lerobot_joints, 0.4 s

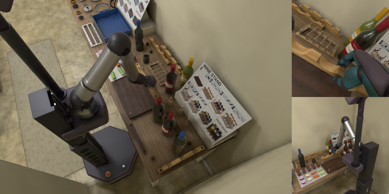R joints -2 45 10 124 17 -27 -10, 485 93 129, 0 7 -100, 100 0 0, 19, tips 16 28 124, 24 61 126, 6 61 125, -10 43 56, -22 41 51. Torso joints 872. Base. Camera 162 -558 1255, 20 44 -87, 90 -44 -2
{"j1.pos": -2.2, "j2.pos": 45.0, "j3.pos": 10.0, "j4.pos": 124.0, "j5.pos": 17.3, "j6.pos": -27.3, "j7.pos": -10.0, "grip.pos": 19, "thumb_x.pos": 15.9, "thumb_y.pos": 27.7, "thumb_z.pos": 124.3, "index_x.pos": 23.6, "index_y.pos": 61.3, "index_z.pos": 125.8, "middle_x.pos": 6.3, "middle_y.pos": 61.4, "middle_z.pos": 124.7, "ring_x.pos": -9.9, "ring_y.pos": 42.9, "ring_z.pos": 56.0, "little_x.pos": -21.8, "little_y.pos": 41.4, "little_z.pos": 51.1, "t1.pos": 872.1, "forward.pos": 0.0, "left.pos": 0.0, "turn_left.pos": 0.0}

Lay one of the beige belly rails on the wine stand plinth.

{"j1.pos": -1.7, "j2.pos": 49.6, "j3.pos": 10.5, "j4.pos": 122.8, "j5.pos": 15.8, "j6.pos": -30.8, "j7.pos": -9.2, "grip.pos": 4, "thumb_x.pos": 18.5, "thumb_y.pos": 49.7, "thumb_z.pos": 117.3, "index_x.pos": 21.3, "index_y.pos": 47.3, "index_z.pos": 120.8, "middle_x.pos": 6.2, "middle_y.pos": 53.4, "middle_z.pos": 121.5, "ring_x.pos": -10.0, "ring_y.pos": 42.3, "ring_z.pos": 56.2, "little_x.pos": -21.1, "little_y.pos": 40.6, "little_z.pos": 51.9, "t1.pos": 872.1, "forward.pos": 0.0, "left.pos": 0.0, "turn_left.pos": 0.0}
